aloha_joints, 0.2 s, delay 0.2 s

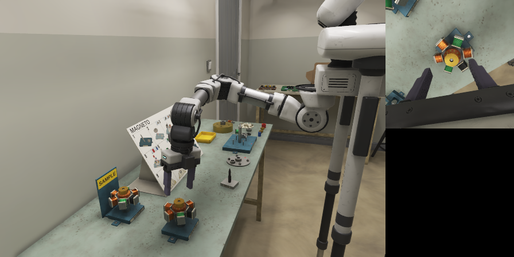R joints 4 106 -91 101 -80 80 127, 601 398 148, 9 10 -99, -50 -86 -13, 70. Torso joints 610. Base. Camera 295 989 551, 37 -87 -31, -92 -38 -4
[0.063, 1.846, -1.597, 1.759, -1.402, 1.404, 2.225, 0.64, 0.610, 0.000, 0.000, 0.000]

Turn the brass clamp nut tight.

[0.334, 1.838, -1.491, 2.261, -1.908, 1.198, 2.602, 0.64, 0.611, 0.000, 0.000, 0.000]
